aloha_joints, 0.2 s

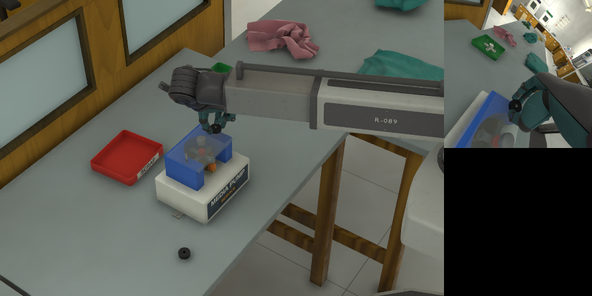R joints -19 87 169 -33 -102 112, 663 105 177, -1 0 -100, -10 -99 0, 20, tips 16 29 121, 24 64 122, 6 65 122, -9 31 75, -17 31 66. Torso joints 697. Base. Camera -139 1199 1337, 43 -60 -67, -82 -57 -2
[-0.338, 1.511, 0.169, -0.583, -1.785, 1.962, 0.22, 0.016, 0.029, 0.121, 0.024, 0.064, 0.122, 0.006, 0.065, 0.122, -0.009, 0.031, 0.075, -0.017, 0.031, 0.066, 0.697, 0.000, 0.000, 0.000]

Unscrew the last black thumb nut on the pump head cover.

[-0.342, 1.507, 0.115, -0.643, -1.494, 1.563, 0.05, 0.021, 0.070, 0.097, 0.021, 0.043, 0.115, 0.005, 0.043, 0.111, -0.009, 0.030, 0.072, -0.016, 0.031, 0.062, 0.697, 0.000, 0.000, 0.000]
